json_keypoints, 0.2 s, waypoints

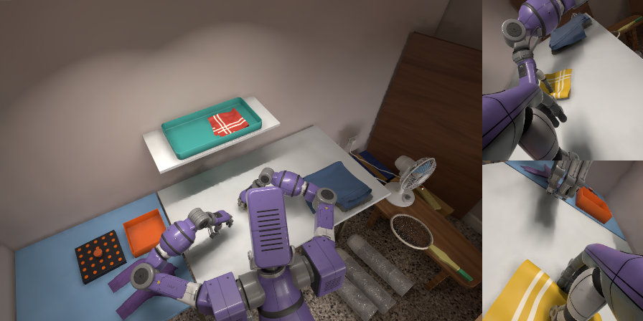R 563 -82 18, 0 -3 -100, 7 100 -3, 27, tips 15 25 124, 21 68 125, 4 66 125, -13 65 122. L 444 89 95, 0 0 -100, -40 91 0, 48, tips 15 -15 125, 21 -78 125, 4 -78 125, -13 -79 122. Base. Camera -250 219 1329, 64 -21 -74, -35 -94 -3
{"right": {"points": [562.5, -78.1, 137.6, 561.0, -105.0, 18.4, 564.3, -58.5, 16.9], "thumb": [15.2, 25.1, 124.4], "index": [20.9, 67.9, 125.1], "middle": [4.1, 65.8, 125.2], "ring": [-12.9, 64.6, 121.9]}, "left": {"points": [443.5, 88.4, 214.8, 430.3, 120.0, 94.9, 457.7, 57.7, 94.7], "thumb": [15.2, -14.9, 124.6], "index": [21.2, -77.9, 125.4], "middle": [4.1, -78.1, 125.5], "ring": [-12.6, -78.6, 121.9]}, "base": [0.0, 0.0, 0.000]}

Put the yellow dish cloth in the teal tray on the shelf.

{"right": {"points": [562.9, -82.4, 137.6, 561.2, -105.1, 18.2, 564.1, -65.8, 17.2], "thumb": [15.2, 29.1, 124.4], "index": [20.9, 63.9, 125.1], "middle": [4.1, 60.8, 125.2], "ring": [-12.9, 58.6, 121.9]}, "left": {"points": [443.5, 88.4, 214.8, 430.3, 120.0, 94.8, 457.7, 57.9, 94.7], "thumb": [15.2, -15.0, 124.7], "index": [21.2, -77.8, 125.4], "ring": [-12.6, -78.8, 121.9]}, "base": [-0.2, 0.1, 0.000]}
